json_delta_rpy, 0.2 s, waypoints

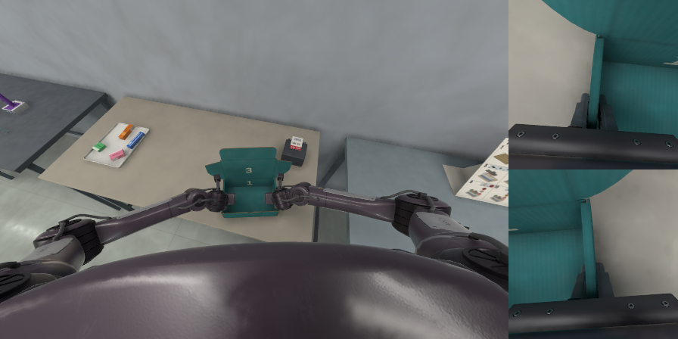R 429 -120 23, 41 0 -91, 0 -100 0, 9. L 432 119 32, 41 0 -91, 0 -100 0, 13. Base. Camera 119 -4 791, 52 -3 -85, -5 -100 0

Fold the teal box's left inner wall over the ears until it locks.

{"right": {"position": {"x": -0.8, "y": 1.2, "z": -4.5}, "rotation": {"roll": 0.0, "pitch": -0.4, "yaw": 0.4}, "grip": 0.07}, "left": {"position": {"x": -0.8, "y": 3.4, "z": -18.9}, "rotation": {"roll": 0.8, "pitch": 0.5, "yaw": -0.2}}, "base": {"forward": 0.0, "left": 0.2, "turn_left": 0.0}}
